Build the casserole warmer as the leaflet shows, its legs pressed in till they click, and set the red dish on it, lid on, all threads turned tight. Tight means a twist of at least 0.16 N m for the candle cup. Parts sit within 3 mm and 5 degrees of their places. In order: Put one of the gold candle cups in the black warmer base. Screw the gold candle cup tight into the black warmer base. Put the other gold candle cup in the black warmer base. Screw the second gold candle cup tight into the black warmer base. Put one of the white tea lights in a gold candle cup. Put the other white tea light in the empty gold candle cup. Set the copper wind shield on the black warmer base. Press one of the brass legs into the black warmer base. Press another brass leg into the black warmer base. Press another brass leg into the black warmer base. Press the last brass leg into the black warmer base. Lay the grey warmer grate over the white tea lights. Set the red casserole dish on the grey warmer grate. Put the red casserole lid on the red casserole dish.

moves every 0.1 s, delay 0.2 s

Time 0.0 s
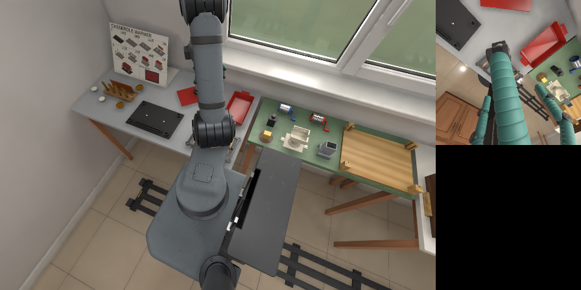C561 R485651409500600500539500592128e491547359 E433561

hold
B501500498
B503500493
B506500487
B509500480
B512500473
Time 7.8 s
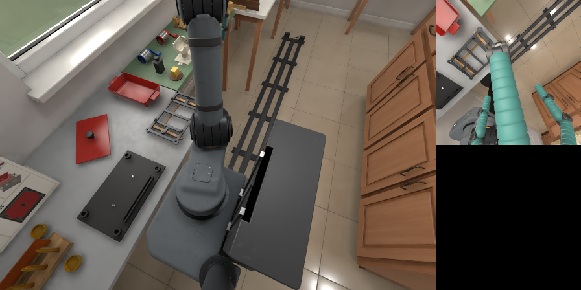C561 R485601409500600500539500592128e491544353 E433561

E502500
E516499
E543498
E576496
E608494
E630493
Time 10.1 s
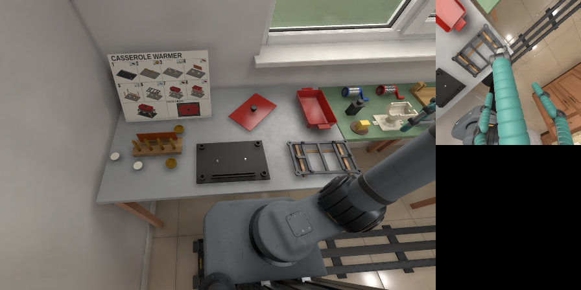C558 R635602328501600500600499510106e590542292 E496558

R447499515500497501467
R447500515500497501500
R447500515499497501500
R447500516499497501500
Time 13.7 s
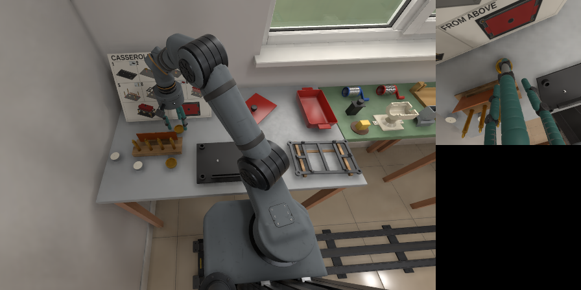C558 R453665380501600499589500545064e490564343 E496558

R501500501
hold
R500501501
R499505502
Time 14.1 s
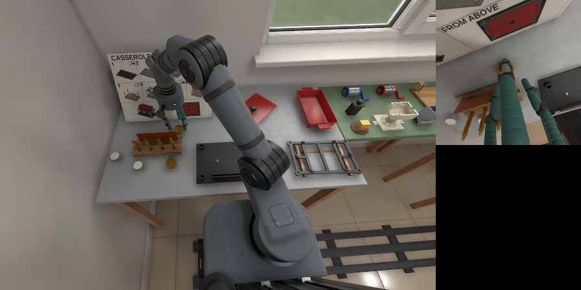C558 R453665380500600500589500545064e490564343 E496558

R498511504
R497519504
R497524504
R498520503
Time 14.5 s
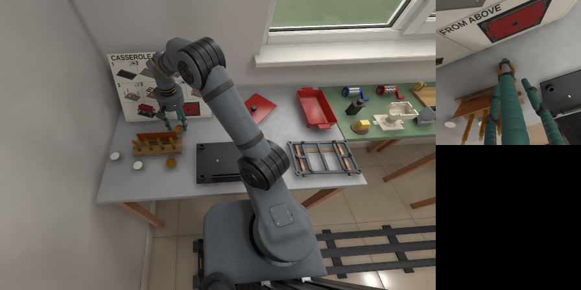C558 R453669382500600500589500545064e489566344 E496558

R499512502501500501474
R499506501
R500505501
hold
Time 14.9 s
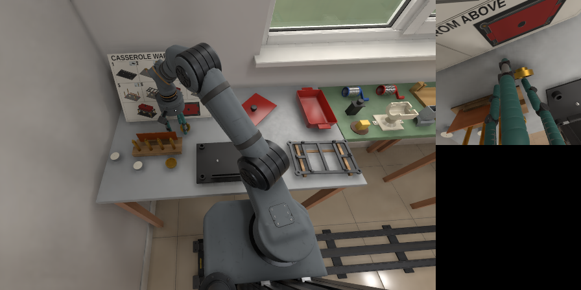C558 R452676382500600500589500545058e487570347 E496558

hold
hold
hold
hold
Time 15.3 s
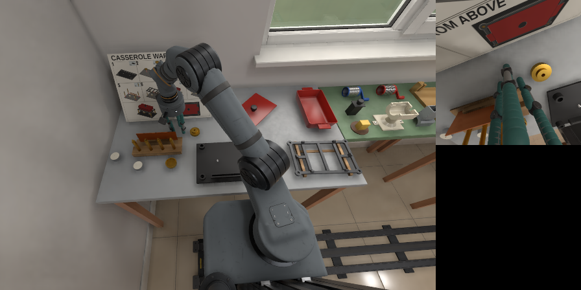C558 R452677382499600500589500545038e487570347 E496558

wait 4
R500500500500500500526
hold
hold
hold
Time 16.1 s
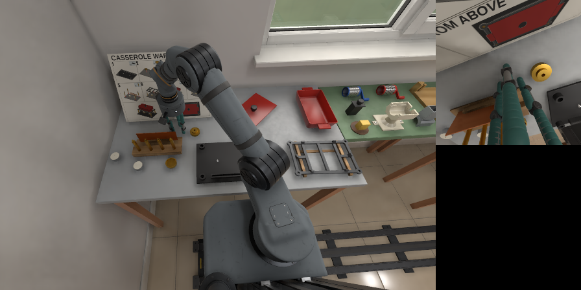C558 R452676382499600500589500545042e487570347 E496558

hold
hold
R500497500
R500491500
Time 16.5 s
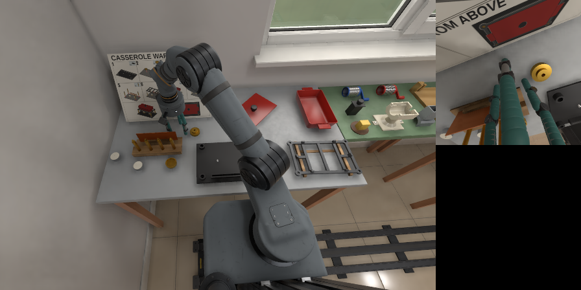C558 R452676382499600500589500545064e487570347 E496558

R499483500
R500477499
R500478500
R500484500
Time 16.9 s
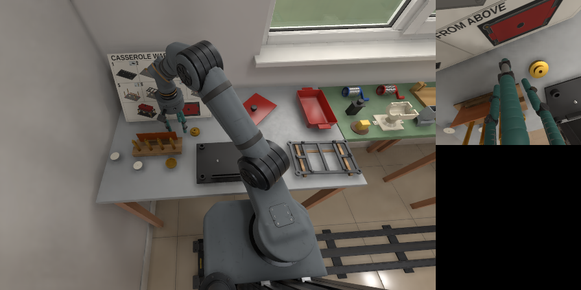C558 R452671382499600500589501545064e488568346 E496558

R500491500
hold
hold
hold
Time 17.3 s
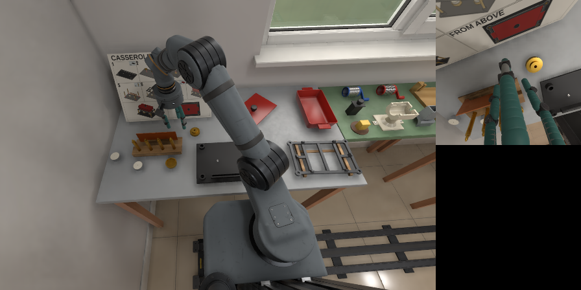C558 R452665382499600500589500545064e489565344 E496558

R501497500500498500500
R503492500500494500500
R507486499500489499500
R511483498500484499500
R519486496500478500500
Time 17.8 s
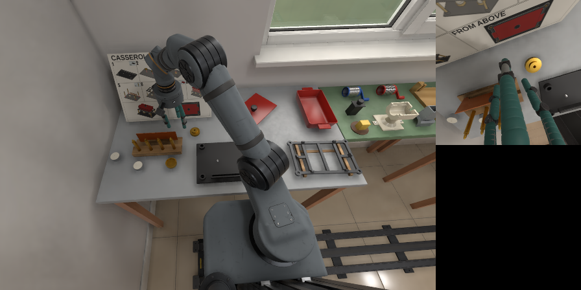C558 R453663382500600500586500551064e491563343 E496558

R527492496500475500500
R529501495499476499500
R525509495499479499500
R518513497499484500500
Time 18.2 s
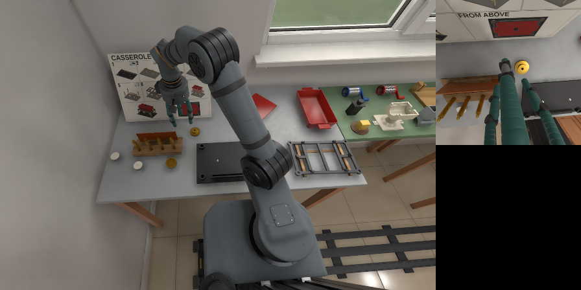C558 R461658381500600501568499573064e497558341 E496558

R513514498499488500500
R508513499500493499500
R503509499500497499500
R501504499500499500500
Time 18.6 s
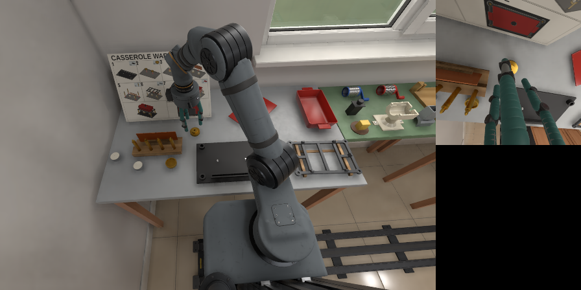C558 R470663379500600500545500589064e502558342 E496558

R500501500
hold
hold
R500507500
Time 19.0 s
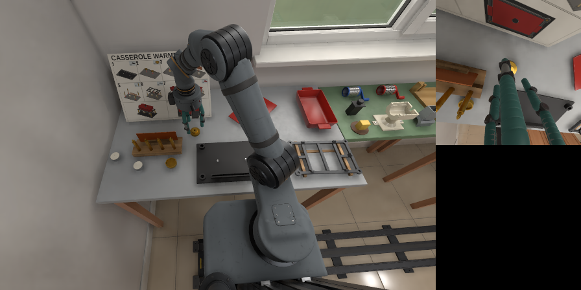C558 R470665379500600500544500590064e502558342 E496558

R501515501
R501523501
R501528501
R502523500
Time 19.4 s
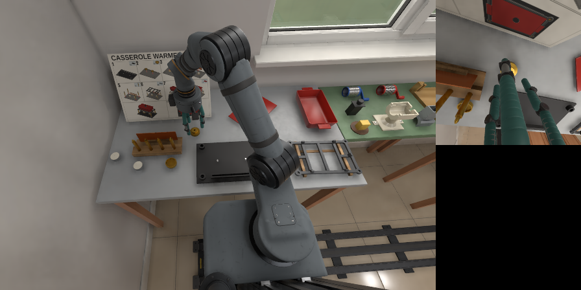C558 R470669379500600500544500590064e501561344 E496558

R501514500500500501474
R500506500
R501504499
hold
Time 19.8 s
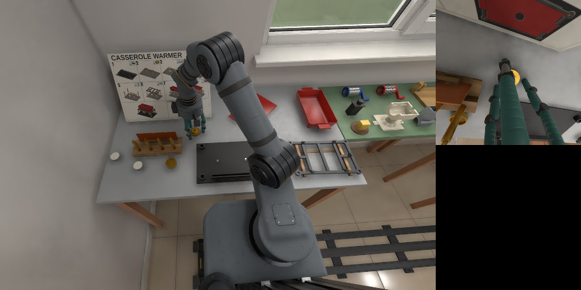C558 R471677380500600500544500590064e500564347 E496558

R499504500
hold
hold
hold
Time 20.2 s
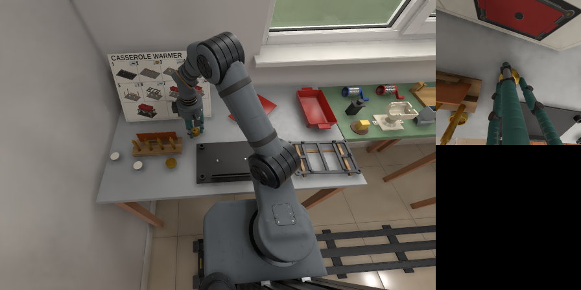C558 R471677380500600500544500590046e500564347 E496558

hold
R501498499500498500500
R503490498500496500500
R509480494500488500500
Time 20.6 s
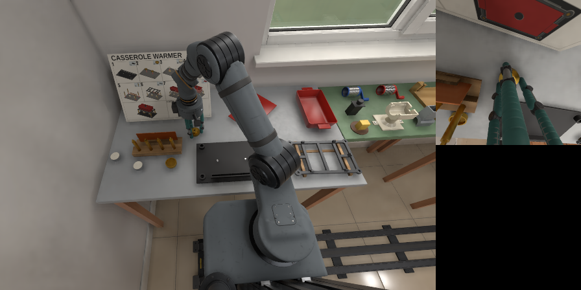C558 R471677380500600500544500590046e500564346 E496558

R518475488499479500500
R528478482499471500500
R537484476499465500500
R543491472499462500500
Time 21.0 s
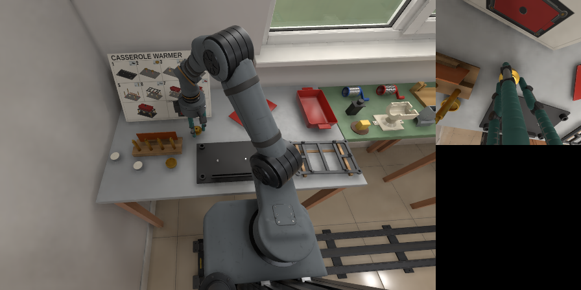C558 R475670377500600500526500597046e505558342 E496558

R546496470499462499500
R546499470499462499500
R546500469499462499500
R546501470499463500500
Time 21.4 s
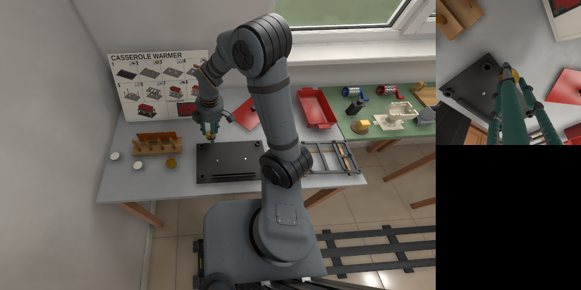C558 R493666365499600500471499596046e520549333 E496558

R545502471499464500500
R540504474499467499500e531497484
R534505477499472499500e528500486
R527504481499477500500e523501488
